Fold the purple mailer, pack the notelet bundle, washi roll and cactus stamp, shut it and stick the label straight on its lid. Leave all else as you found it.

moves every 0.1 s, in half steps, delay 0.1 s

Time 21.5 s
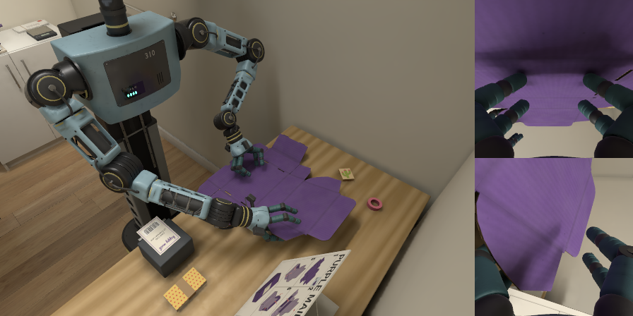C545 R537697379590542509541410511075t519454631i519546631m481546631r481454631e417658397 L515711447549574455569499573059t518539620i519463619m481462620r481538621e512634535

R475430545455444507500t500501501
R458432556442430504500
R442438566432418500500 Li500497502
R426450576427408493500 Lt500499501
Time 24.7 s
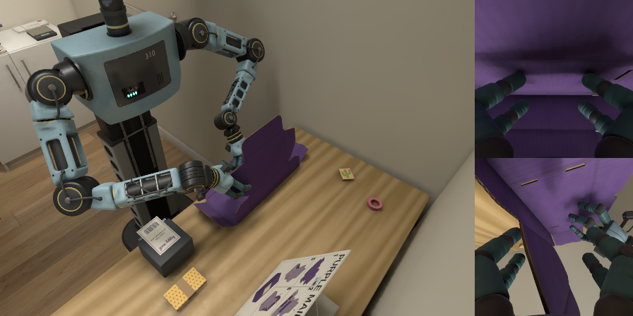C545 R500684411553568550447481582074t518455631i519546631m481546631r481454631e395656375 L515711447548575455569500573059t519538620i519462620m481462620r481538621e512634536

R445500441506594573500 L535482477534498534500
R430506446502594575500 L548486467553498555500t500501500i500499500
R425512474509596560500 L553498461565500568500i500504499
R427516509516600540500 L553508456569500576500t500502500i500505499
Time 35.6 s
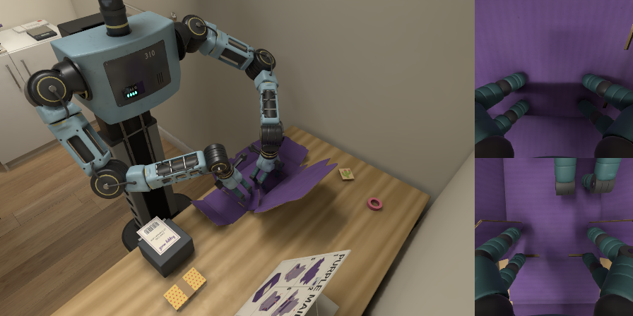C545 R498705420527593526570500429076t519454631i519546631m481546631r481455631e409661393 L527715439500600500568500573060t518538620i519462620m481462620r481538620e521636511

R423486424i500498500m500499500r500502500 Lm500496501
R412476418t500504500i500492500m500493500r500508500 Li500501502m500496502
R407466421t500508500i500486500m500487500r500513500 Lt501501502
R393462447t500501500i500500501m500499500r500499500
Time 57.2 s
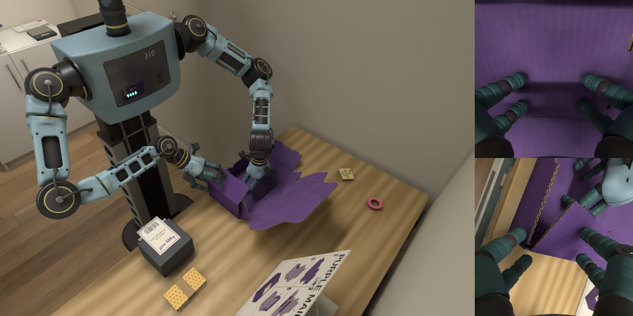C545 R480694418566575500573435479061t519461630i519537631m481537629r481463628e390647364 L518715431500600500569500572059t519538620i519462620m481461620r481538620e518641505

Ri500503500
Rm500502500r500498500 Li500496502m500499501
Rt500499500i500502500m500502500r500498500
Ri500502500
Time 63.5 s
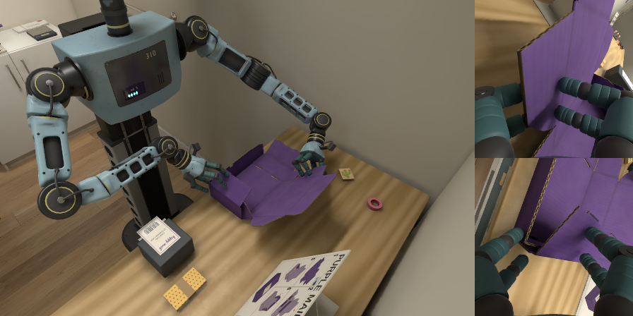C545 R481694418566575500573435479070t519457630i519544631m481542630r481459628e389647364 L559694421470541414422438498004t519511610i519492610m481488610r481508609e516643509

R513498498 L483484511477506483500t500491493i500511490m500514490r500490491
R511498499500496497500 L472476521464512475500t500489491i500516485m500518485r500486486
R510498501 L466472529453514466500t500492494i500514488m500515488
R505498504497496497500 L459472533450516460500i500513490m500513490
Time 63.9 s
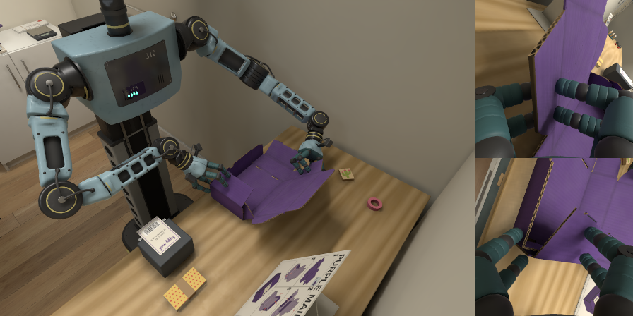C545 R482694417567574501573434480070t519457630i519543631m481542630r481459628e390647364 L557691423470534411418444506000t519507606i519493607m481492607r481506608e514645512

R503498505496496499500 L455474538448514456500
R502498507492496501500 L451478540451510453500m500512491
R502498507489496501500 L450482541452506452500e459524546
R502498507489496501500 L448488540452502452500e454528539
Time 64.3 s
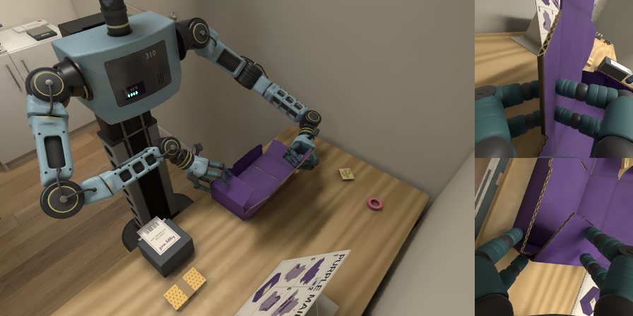C545 R483694418567574501573434483070t519457630i519543631m481542630r481459628e392647365 L550686428468516406409469526000t519507606i519494607m481493607r481506608e509649519

R504498508489496501500 L448492540453502450500e446536527
R505498507490494502500 L448498540453500450500
R505498507490494502500 L448504540455500451500
R506498508492494501500 L455506535458500457500
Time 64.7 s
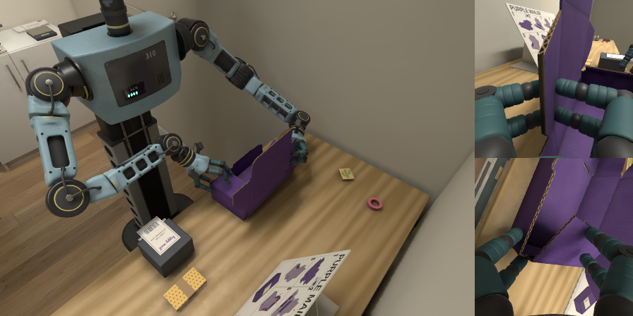C545 R484694419567574498574433489070t519457630i519543631m481542630r481458628e394648365 L543684435469500405405502531000t519507606i519494607m481493607r481506607e500654525

R508498509493494502500 L461508530464500465500
R508498509493494502500 L472508518475502477500
R508498509 L479504509
Lm500510494
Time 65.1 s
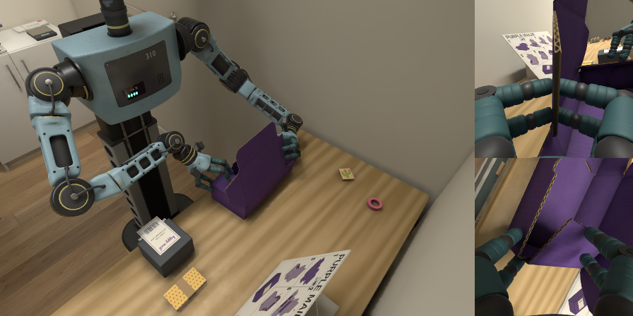C545 R485694420566575496575434494070t519456629i519543631m481542630r481454627e397647366 L537685440468488406408527528000t519507607i519494607m481493606r481506607e495658526

hold
hold
hold
R506506502502498507500t500507500i500492500m500492500r500514500
R508512499501496517500i500491500
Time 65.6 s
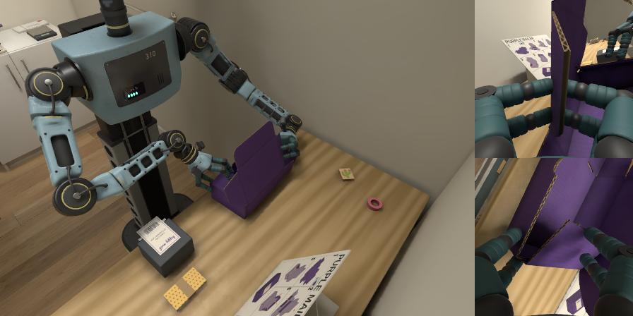C545 R485693421565576496576435496071t519456629i519543631m481542630r481453627e398647366 L537685441468487406409530527000t519507607i519494607m481493606r481506607e494658525

R510522495502492528500t500507500m500493499
R512528492502490535500i500494499e544478500 L493502496
R509532492502488538500e547476503
R508534494502488538500 Lt500493493m500510495
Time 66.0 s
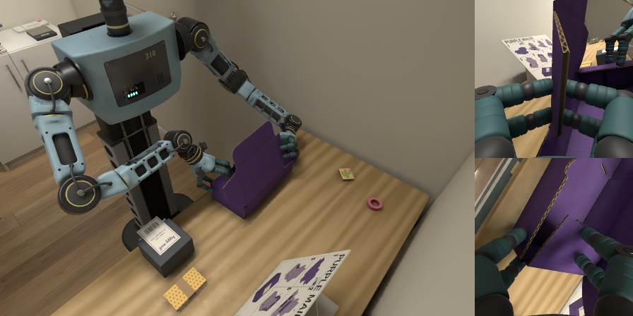C545 R486696420554584498584446499059t519462629i519537631m481534629r481458627e403645366 L536685441467487406409530528000t519507607i519494607m481493606r481506607e494658525

R503534497500488537500
R500536497499486538500r500504500 L493500496500500500500
R498536499499482538500 L497498495505502504500
R496536499499480541500m500498500r500501500 L500498494511506509500
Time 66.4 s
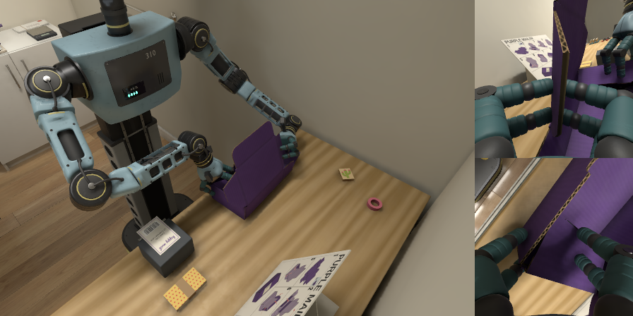C545 R486702420535594501593465505056t519462629i519534630m481535628r481464627e410642368 L537685441467487406409530528000t519507607i519494607m481493606r481506607e494658525

R493534502499478541500t500501499 L504496495516508516500
R490532502502476541500t500502499m500497500 L508496496522512521500
R490528502506478539500i500498499m500497499r500505499 L511496496523512525500
R489524501512480536500t500500499i500500499m500498499r500503499 L512496495523514525500
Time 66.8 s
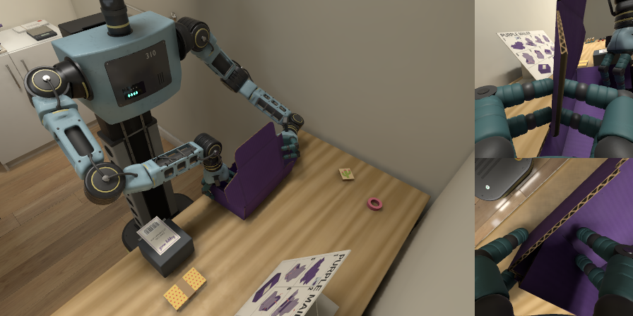C545 R485708420513599504598487517054t519464629i519534630m481535628r481464627e418641372 L537684440465492407408521533000t519507607i519494607m481493606r481506607e497656525

R489520501519482534500 L511496496523512522500
R490516502519484527500t500499500i500501500 L508496499517510517500
R493510502514490517500t500501499i500499499m500494499r500502499 L504498501
Rt500502499i500497499m500494499r500503499
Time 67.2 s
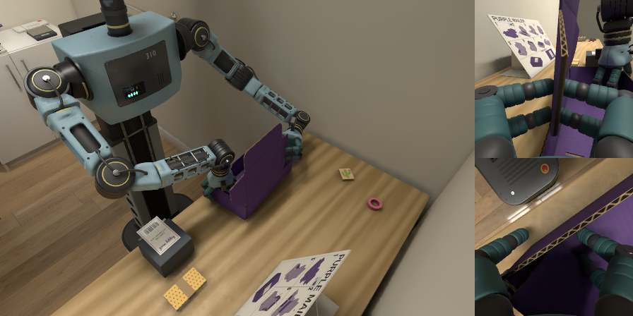C545 R484711420493599512596503528054t519464628i519534629m481537628r481467626e422641377 L539684439459499409409506541000t519508607i519495607m481493607r481506608e501654524

Rt500503499i500496499m500492499r500504499 Lt500491492m500510494r500487486
Rt500503499i500495498m500491498r500505498 L499498504502500501500
Rt500503499i500495498m500490498r500506498
Rt500503498i500495498m500489497r500507497 L499500502
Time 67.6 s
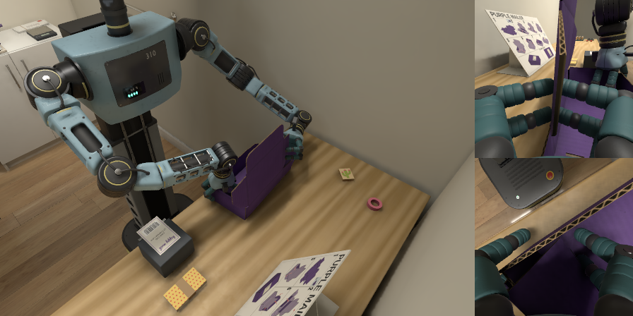C545 R484711420490598515595505530047t519467627i519530628m481536627r481469625e423641378 L540684439458500409409503542000t519508607i519495607m481493607r481506608e502653524

Rt500503498i500495498m500488497r500508497
Rt500503499i500495498m500487497r500509497
R497498500500500500500i500496499m500486498r500509497 L497498500
Rt500502500i500496499m500485497r500511497
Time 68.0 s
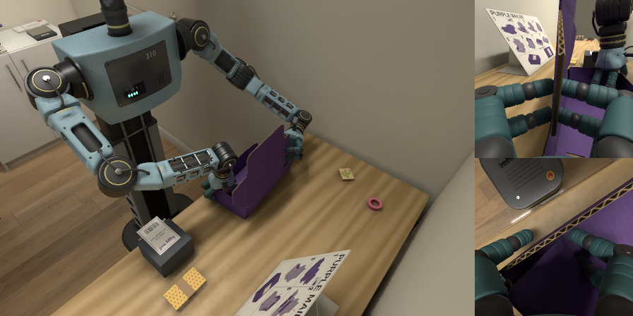C545 R483712421489598515595506530037t519471625i519524625m481534625r481470624e423641378 L540684439458500409409503542000t519508607i519495607m481493607r481506608e502653524

Rt500503499i500496499m500484496r500512496
Ri500496499m500484496r500513496
Rt500503499i500496499m500483496r500514495
Ri500496499m500481495r500515495
R496500499502502501500t500502500i500496499m500480495r500516495 L498498499500500500500
R493502496503500503500t500503500i500496499m500479494r500517494 L497498497500500503500
R488506495512496510500i500496498m500478493r500519493
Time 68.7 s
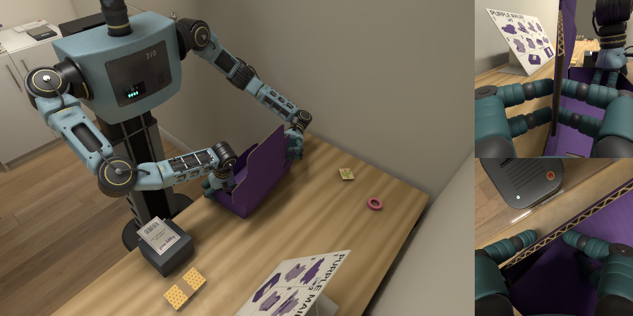C545 R483711421489598515595506531026t519474624i519517623m481533625r481470624e423641378 L540684439458500409409502542000t519508607i519495607m481493607r481506608e502653524

R485510496523492517500t500503499i500496498m500477493r500519493 L498496499
R485514496527490520500t500503499m500477493r500519492
R484520497526490519500t500504499i500497499m500477494r500521492 L500498500500502500500
R486526498518492515500t500505498i500497499m500476494r500522491
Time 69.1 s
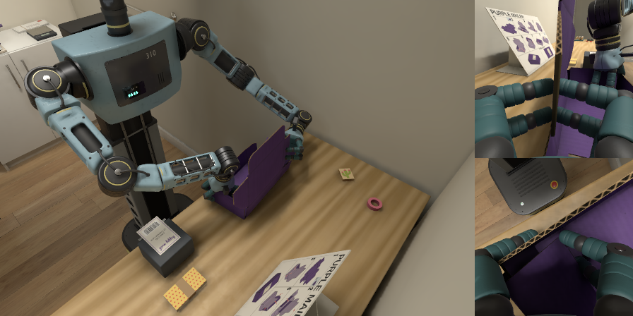C545 R483712420484596523594508534022t519475624i519513622m481531623r481472623e423642378 L540684439458500409409501542000t519507607i519495607m481493607r481506607e502653524

R487534500t500506498i500496499r500521492 Li500511491m500509496r500486486
R487538500 L500498497
R487542500
R487544500m500477496
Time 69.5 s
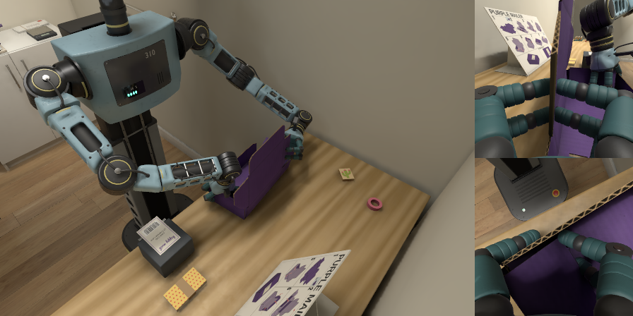C545 R482712420481594528592507537018t519478623i519512622m481531621r481472623e423642379 L539684439457500410410501543000t519507607i519494607m481493607r481506607e502653523

R501502498500500500500 L501500498500500500500
hold
hold
L498500499
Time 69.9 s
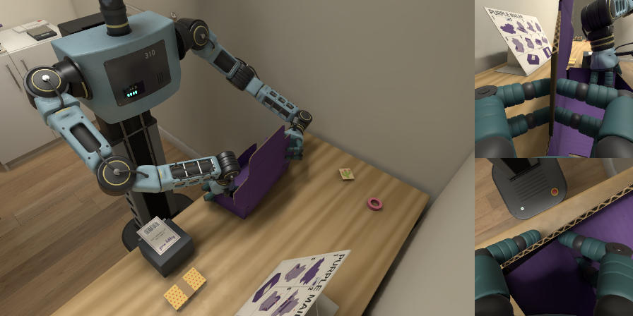C545 R483712420483595527592506538018t519478623i519512622m481530622r481472623e422642378 L540684439457500410410501543000t519507607i519494607m481493607r481506607e502653523

hold
R497500500500500500500
hold
Ri500498499
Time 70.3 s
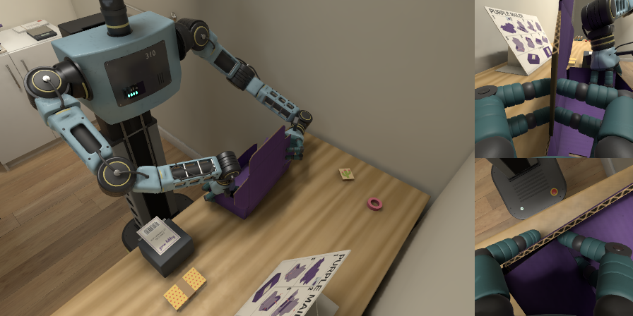C545 R483711420483595528593506537017t519478623i519512622m481530623r481472623e422642378 L540684439457500410410501543000t519507607i519494607m481493607r481506607e502653523

Rm500477493
R497500500500500500500
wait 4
Rt500501499i500499499m500487497r500512496
R497502500502500504500t500501500i500499500m500499500r500501500
R497502500503500505500t500499505i500502500m500502505r500499505
Rt500499508i500505500m500503509r500500508
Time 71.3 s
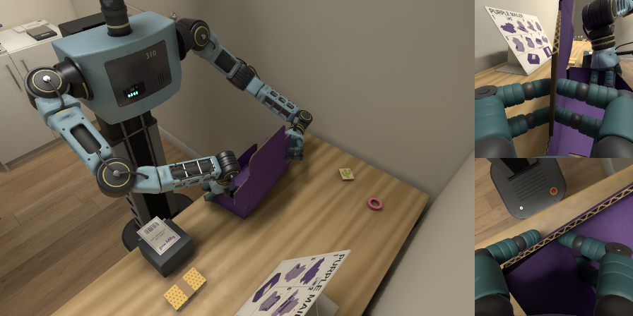C545 R483711420483595527593506537018t519478623i519512622m481530623r481471623e422642378 L540684439457500410410501543000t519507607i519494607m481493607r481506607e502653523

Rt500491508i500513495m500508508r500493507
Rt500466506i500530499m500530507r500471506
Rt499456499i500543509m500541501r500463501
Rt499460493i500541511m500544497r500473499
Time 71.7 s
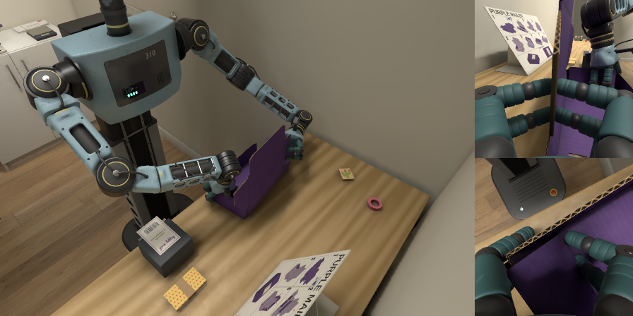C545 R483710419483594528593505537045t519463634i519525620m481532630r481461632e422642378 L540684439457500410410501543000t519507607i519494607m481493607r481506607e502653523

Rt500485496i500526507m500543493
Rt500501500i500512502m500540489
Rt500506502i500505500m500532488
hold
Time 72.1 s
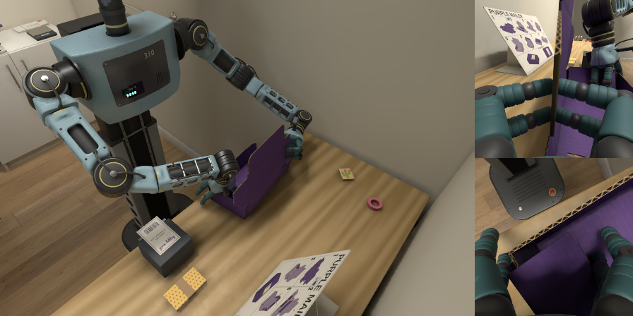C545 R483710420484595529593504537112t519430630i519564631m481568631r481435632e422642377 L539684439457500410410501543000t519507607i519494607m481493607r481506607e502653523

Rt500502501
R496502499t500502501m500499500
R497500497m500496502 L497500500
Rm500492504
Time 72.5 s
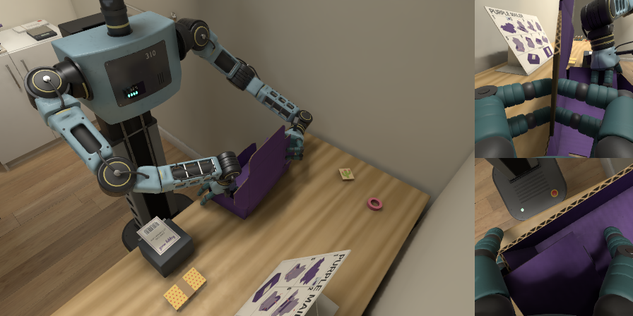C545 R483711420482594529593506537112t519433631i519566631m481583623r481434631e422642378 L540684439457500410410501543000t519507607i519494607m481493607r481506607e502653523

R497498497m500488506
R497496497m500486506
R497496497m500486506
R495494496497500500500m500486506
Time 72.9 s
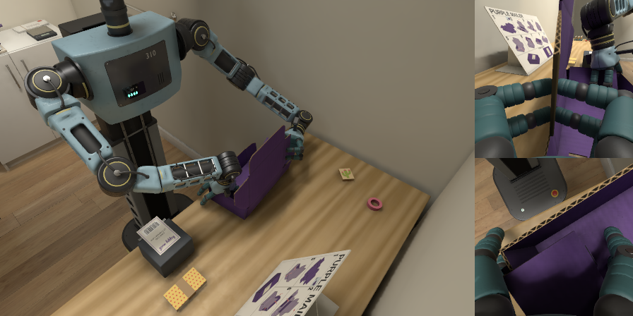C545 R483711420482594529592506538112t519434631i519566631m481576626r481434631e422642378 L540684439457500410410501543000t519507607i519494607m481493607r481506607e502653523

R495494496497500497500m500487506
R493494496495500496500m500487505
R491492495495500493500m500489504
R491492495494502492500t500499500
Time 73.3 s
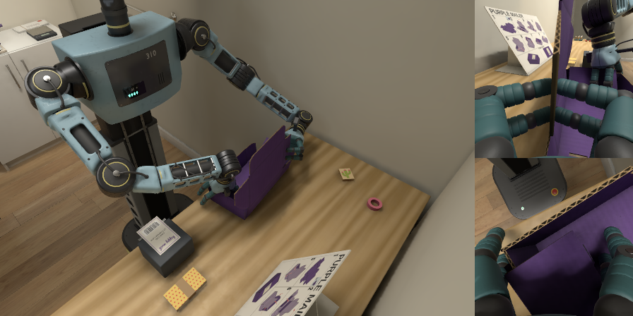C545 R483710419483595527592506538112t519435631i519566631m481566631r481434631e422642377 L540684439457500410410501543000t519507607i519494607m481493607r481506607e502653523

R491490495492502491500
R490490497492502491500m500495502
R490488497492500491500m500497502
R490486497492500488500m500498501
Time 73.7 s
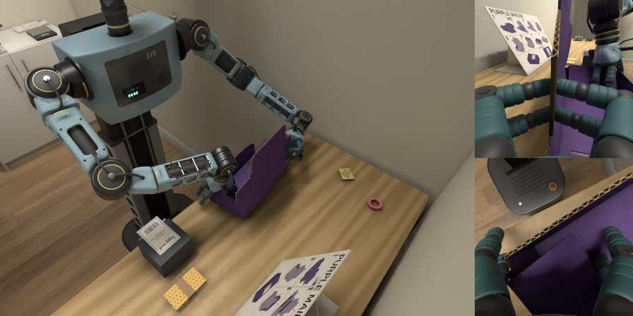C545 R482708419487596523593503537112t519434631i519566631m481562632r481434631e420642375 L540684439457500410410500543000t519507606i519494607m481493608r481506607e502653523

R490486497492500488500m500499501
R488484495492502488500m500499500
R488484495492502488500m500499500
R488482495491502489500m500499500
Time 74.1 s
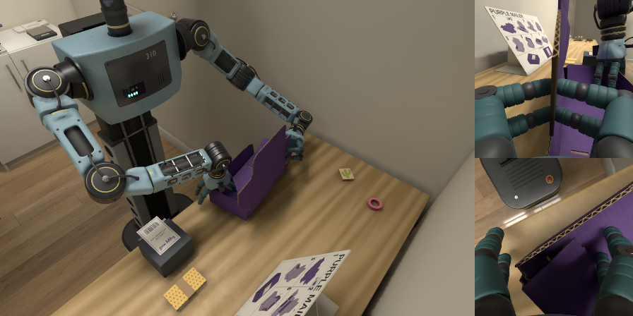C545 R481706418494598519593499537112t519433631i519566631m481563632r481434631e417641372 L540684439457500410410500543000t519507606i519494607m481493608r481506608e502653523

R490478497489500488500m500501500
R488474495489500488500
R488466495492500488500m500499500
R488454495492500488500
